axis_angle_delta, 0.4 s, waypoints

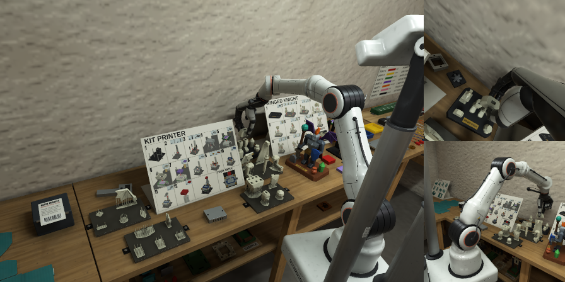R 774 143 147, -6 -5 -100, 91 42 -8, 30, tips 21 41 176, 33 92 178, 9 92 178, -14 61 79, -31 59 72. Base. Camera -479 646 853, 83 -22 -51, -22 -97 6

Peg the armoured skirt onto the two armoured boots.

position: 0.0 0.2 -1.2; rotation: -0.12 -0.99 0.04 0.8; gripper: 1.5; thumb: 0.2 2.0 -0.6; index: -0.1 -1.1 -0.3; middle: -0.1 -1.0 -0.4; ring: 0.0 0.0 -0.1; little: 0.1 0.0 0.1
base: 0.0 0.0 0.0
